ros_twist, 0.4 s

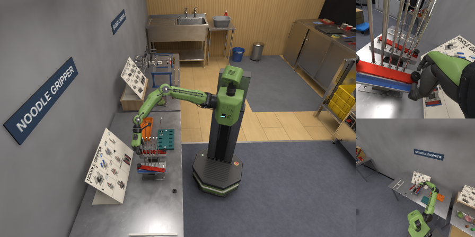R 564 -504 921, 7 18 -98, 99 11 9, 25, tips 16 19 107, 17 75 108, 6 43 71, -10 40 63. Base. Camera 1309 45 1973, -71 -26 -65, -33 94 -2

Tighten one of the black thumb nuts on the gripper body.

twist: {linear: {x: 0.000, y: 0.002, z: 0.030}, angular: {x: 0.00, y: 0.00, z: 0.06}}
gripper: {position: 0.026}
thumb: {thumb_x: 0.000, thumb_y: 0.000, thumb_z: 0.000}
index: {index_x: 0.000, index_y: 0.000, index_z: 0.000}
middle: {middle_x: 0.000, middle_y: 0.000, middle_z: 0.000}
ring: {ring_x: 0.000, ring_y: 0.002, ring_z: 0.002}
cmd_vel: {linear: {x: 0.000, y: 0.000}, angular: {z: 0.000}}
